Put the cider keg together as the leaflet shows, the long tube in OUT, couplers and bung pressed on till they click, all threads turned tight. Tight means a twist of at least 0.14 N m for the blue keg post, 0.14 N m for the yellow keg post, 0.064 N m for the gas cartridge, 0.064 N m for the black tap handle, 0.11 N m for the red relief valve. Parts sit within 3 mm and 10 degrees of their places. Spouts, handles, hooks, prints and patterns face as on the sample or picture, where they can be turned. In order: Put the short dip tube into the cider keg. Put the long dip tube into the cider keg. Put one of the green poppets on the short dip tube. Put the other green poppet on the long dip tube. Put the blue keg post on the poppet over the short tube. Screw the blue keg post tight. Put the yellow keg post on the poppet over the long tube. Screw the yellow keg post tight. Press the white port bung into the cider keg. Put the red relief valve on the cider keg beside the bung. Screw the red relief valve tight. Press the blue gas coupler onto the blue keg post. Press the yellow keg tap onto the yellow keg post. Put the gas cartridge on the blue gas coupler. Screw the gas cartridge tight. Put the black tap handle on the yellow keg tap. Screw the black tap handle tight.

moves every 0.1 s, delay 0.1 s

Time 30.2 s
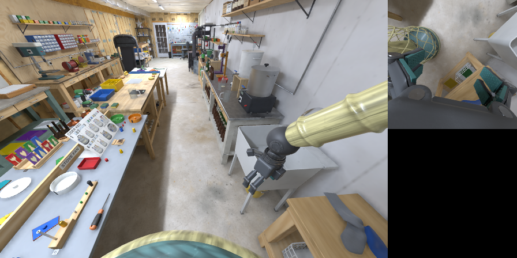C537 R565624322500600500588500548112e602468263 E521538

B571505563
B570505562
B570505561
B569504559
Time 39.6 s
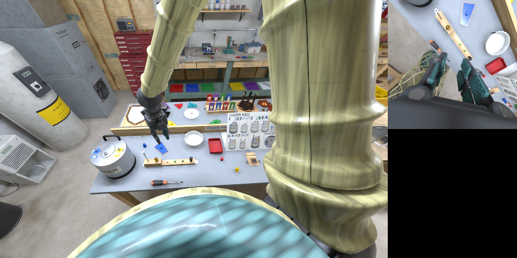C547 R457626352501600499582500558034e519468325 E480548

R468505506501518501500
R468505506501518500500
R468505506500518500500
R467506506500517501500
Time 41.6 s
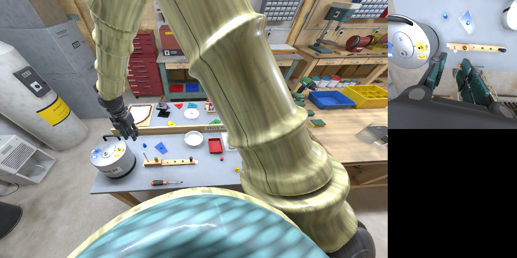C547 R416633360500600500598500483034e485483323 E480548

hold
hold
R507513501500502500500
R516526502500504500500
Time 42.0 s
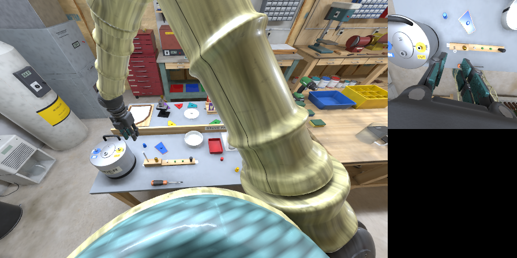C547 R417635361500600500598500481034e485484324 E480548

R523537503500506500500
R527543504500507500500
R529546503500507500500
R529546503501508500500e491523516
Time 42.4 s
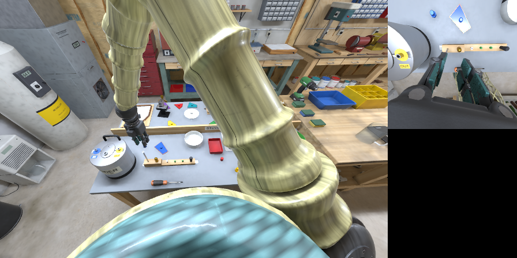C547 R427650362500600500596500473034e482489328 E480548

R529546504501508500500e491525517
R529546504500507500500
R528546504500507500500
R528546503500508500500
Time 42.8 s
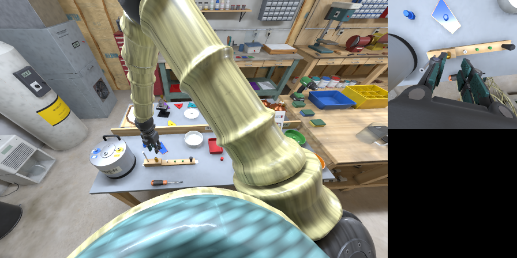C547 R440671363500600500593500462034e478500336 E480548

R527544503500507500500
R525540503501506500500
R520532503501505500500
R514522501500504500500
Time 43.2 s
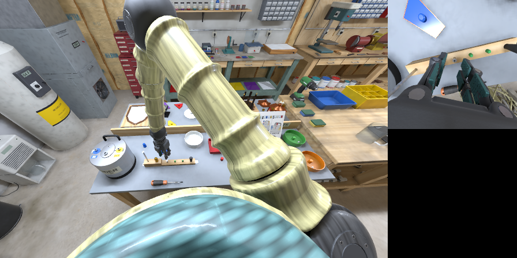C548 R452690365500600500588500453034e475514344 E480548

R507511500
R502503500
R500500500501500499500
hold
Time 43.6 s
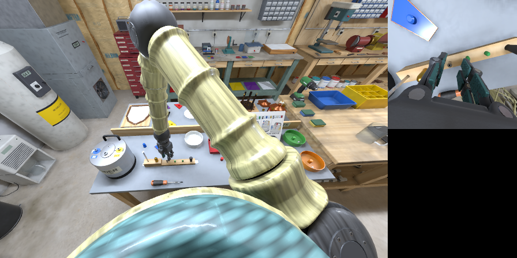C548 R454694365500600500587500450034e475519347 E480548

R499500499500500500500
R500502500
R500512501
R499521501
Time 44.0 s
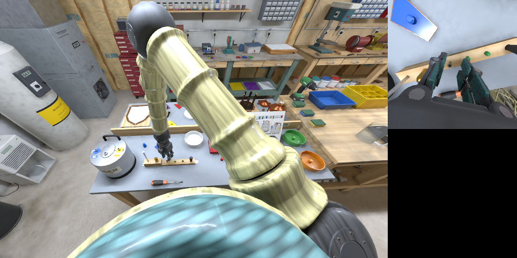C547 R454696365500600500587500450034e473521348 E480548

R498523501
R498519501500500500476
R500512500
R501505500
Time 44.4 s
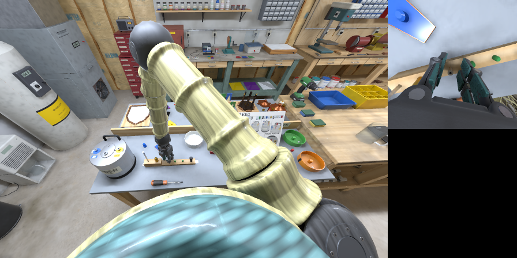C548 R454705365500600500587500450018e471529350 E480548

hold
R499500500500500500497
hold
R500500500
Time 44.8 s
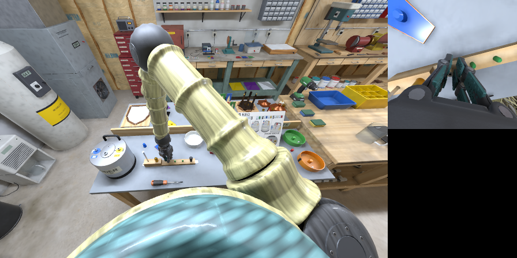C547 R454705366500600500587500450012e471529350 E480548

hold
hold
R500486499
R499470499
R494456500501499500500
